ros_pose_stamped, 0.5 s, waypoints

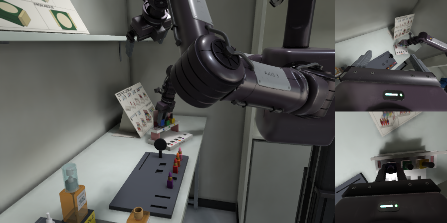R 583 -396 134, 30 -15 -94, -43 -90 0, 27. L 510 66 544, 43 -65 -62, -63 -71 31, 110. Base. Camera 265 804 559, 22 -93 -29, -97 -23 0
right_pose: {position: {x: 0.5828, y: -0.3962, z: 0.1342}, orientation: {x: 0.961, y: -0.216, z: 0.166, w: 0.040}}
right_gripper: {position: 0.0271}
left_pose: {position: {x: 0.5098, y: 0.0661, z: 0.5440}, orientation: {x: 0.862, y: -0.260, z: 0.335, w: 0.278}}
left_gripper: {position: 0.1100}
base: {forward: 0.0000, left: 0.0000, turn_left: 0.000}

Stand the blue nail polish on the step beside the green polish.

right_pose: {position: {x: 0.5830, y: -0.3968, z: 0.1290}, orientation: {x: 0.961, y: -0.216, z: 0.167, w: 0.040}}
right_gripper: {position: 0.0212}
left_pose: {position: {x: 0.5097, y: 0.0669, z: 0.5440}, orientation: {x: 0.861, y: -0.260, z: 0.336, w: 0.279}}
base: {forward: -0.0001, left: 0.0001, turn_left: 0.000}
